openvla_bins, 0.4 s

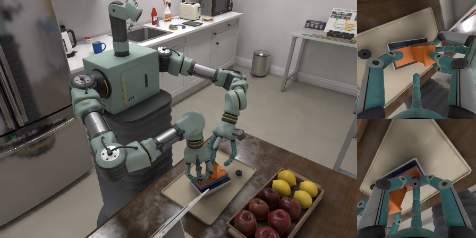R 78 214 991, 13 85 51, -87 -14 46, 20, tips 0 -21 146, 14 8 146, -15 8 145. L 146 156 1021, -30 95 4, -45 -10 -89, 64, tips 0 40 147, 35 -20 147, -34 -20 147. Base. Camera 798, -1 -84 -55

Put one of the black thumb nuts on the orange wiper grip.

128 132 131 128 128 128 8 128 128 128 128 128 128 128 128 128 128 128 128 128 128 128 115 128 128 128 128 128 128 128 128 128 128 128 128
